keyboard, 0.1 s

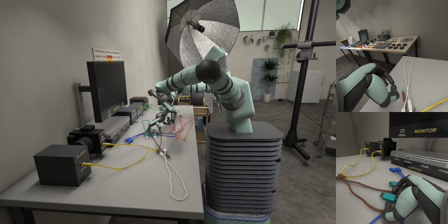R -87 418 978, 15 75 -65, -98 0 -22, 16, tips 14 20 91, 14 60 92, 5 37 63. L -19 282 776, -33 87 -37, -75 0 66, 0, tips 14 -32 90, 15 -47 92, 5 -36 63. Base. Camera 423, -1 27 96, 100 2 0

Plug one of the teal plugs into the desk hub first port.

R> d1 f2 x1
